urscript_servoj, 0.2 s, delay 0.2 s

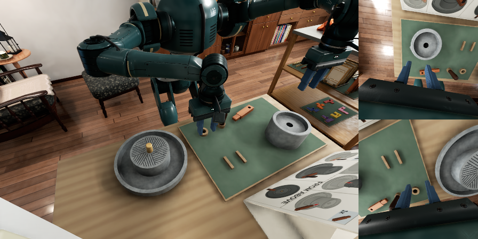R joints 96 39 -94 95 -85 88 -117, 486 -170 132, 0 2 -100, -12 -99 -2, 35. L joints 113 32 -108 78 -69 89 -145, 534 181 222, -1 -1 -100, -14 -99 1, 36. Torso joints 346. Base. Camera 780 -402 535, -65 30 -70, 43 90 -2
servoj([1.6675, 0.6886, -1.6447, 1.6636, -1.4826, 1.5363, -2.0465]) # right
rq_move(173) # right
servoj([1.9800, 0.5529, -1.8770, 1.3608, -1.2013, 1.5616, -2.5309]) # left
rq_move(172) # left
set_torso([0.346])
set_base([0.000, 0.000, 0.0000])

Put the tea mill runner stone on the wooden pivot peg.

servoj([1.6432, 0.3903, -1.6238, 1.4575, -1.4890, 1.5206, -1.8815]) # right
servoj([1.8834, 0.5485, -1.8887, 1.2841, -1.2565, 1.5023, -2.6758]) # left
